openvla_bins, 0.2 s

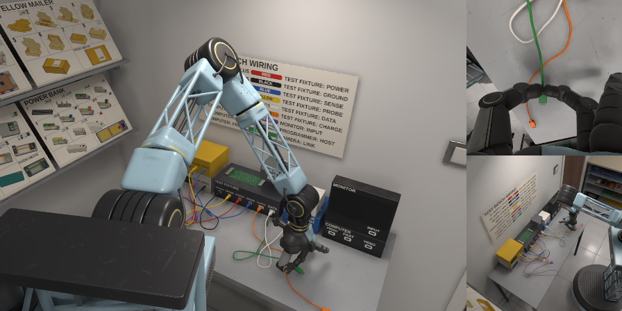R 204 369 1199, 1 85 53, 77 -35 54, 0, tips 0 -15 158, 30 122 159, 0 8 160, -30 126 156. Base. Camera 975, 2 -86 -52

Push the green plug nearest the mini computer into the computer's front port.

125 116 123 126 121 122 0 128 128 128 128 128 128 128 128 128 128 128 128 128 128 128
